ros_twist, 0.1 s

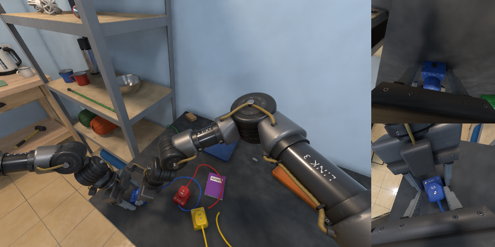R 395 188 850, 1 49 -87, 100 -2 0, 53. L 397 218 819, -1 -51 -86, 100 -2 0, 70. Base. Camera 135 4 1431, 77 3 -64, 4 -100 0

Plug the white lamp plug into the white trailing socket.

right_twist: {linear: {x: 0.002, y: -0.007, z: 0.012}, angular: {x: 0.00, y: 0.00, z: 0.00}}
right_gripper: {position: 0.053}
left_twist: {linear: {x: 0.002, y: 0.010, z: 0.010}, angular: {x: 0.00, y: 0.00, z: 0.00}}
left_gripper: {position: 0.070}
cmd_vel: {linear: {x: 0.000, y: 0.000}, angular: {z: 0.00}}
